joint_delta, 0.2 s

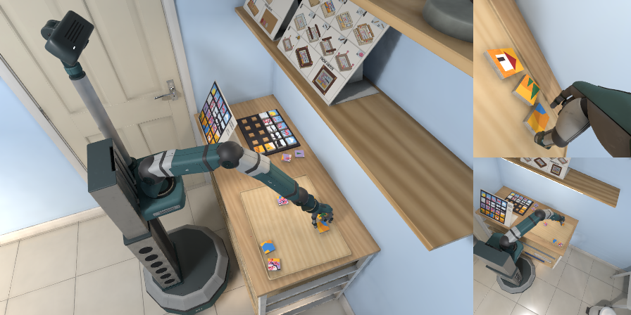R joints 28 63 74 1 -32, 692 -335 45, -1 -35 -94, 100 -4 0, 37, tips 15 11 124, 15 82 125, 7 44 74. Torso joints 677. Base. Camera 178 -784 1227, 19 62 -76, 93 -35 -6

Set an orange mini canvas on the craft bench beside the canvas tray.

R500512493495500499t500501500i500500500m500500500 B500500500
